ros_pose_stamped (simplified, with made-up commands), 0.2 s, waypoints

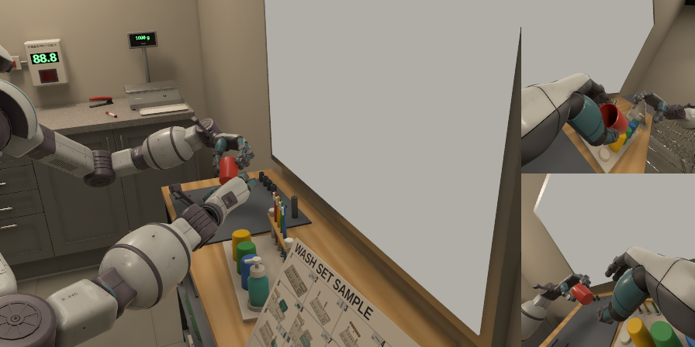R 698 -17 248, -3 95 -32, 93 14 33, 78, tips 22 9 153, 34 107 155, 9 108 155. L 732 215 234, -22 -87 -43, -88 37 -29, 52, tips 22 -21 153, 34 -94 155, 9 -93 154. Base. Camera 613 -1239 762, 14 92 -36, 98 -17 -5
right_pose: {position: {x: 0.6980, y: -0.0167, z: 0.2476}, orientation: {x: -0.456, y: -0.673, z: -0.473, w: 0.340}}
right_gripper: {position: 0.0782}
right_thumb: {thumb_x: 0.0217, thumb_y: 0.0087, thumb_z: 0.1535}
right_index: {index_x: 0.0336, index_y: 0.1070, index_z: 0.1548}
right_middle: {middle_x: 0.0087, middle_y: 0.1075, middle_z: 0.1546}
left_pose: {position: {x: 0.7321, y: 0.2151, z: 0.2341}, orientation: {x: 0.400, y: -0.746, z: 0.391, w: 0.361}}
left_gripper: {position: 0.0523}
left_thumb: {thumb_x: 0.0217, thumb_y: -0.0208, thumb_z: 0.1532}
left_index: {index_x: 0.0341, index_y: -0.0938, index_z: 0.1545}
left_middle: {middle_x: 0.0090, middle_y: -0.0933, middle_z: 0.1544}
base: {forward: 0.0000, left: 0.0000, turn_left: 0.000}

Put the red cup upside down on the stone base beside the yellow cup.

right_pose: {position: {x: 0.6958, y: -0.0107, z: 0.2547}, orientation: {x: -0.440, y: -0.642, z: -0.520, w: 0.353}}
right_gripper: {position: 0.0783}
right_thumb: {thumb_x: 0.0209, thumb_y: 0.0086, thumb_z: 0.1535}
right_index: {index_x: 0.0336, index_y: 0.1072, index_z: 0.1548}
right_middle: {middle_x: 0.0087, middle_y: 0.1077, middle_z: 0.1547}
left_pose: {position: {x: 0.7238, y: 0.1871, z: 0.2469}, orientation: {x: 0.395, y: -0.716, z: 0.440, w: 0.371}}
left_gripper: {position: 0.0374}
left_thumb: {thumb_x: 0.0222, thumb_y: -0.0347, thumb_z: 0.1513}
left_index: {index_x: 0.0335, index_y: -0.0864, index_z: 0.1535}
left_middle: {middle_x: 0.0088, middle_y: -0.0858, middle_z: 0.1526}
base: {forward: 0.0001, left: 0.0000, turn_left: 0.000}
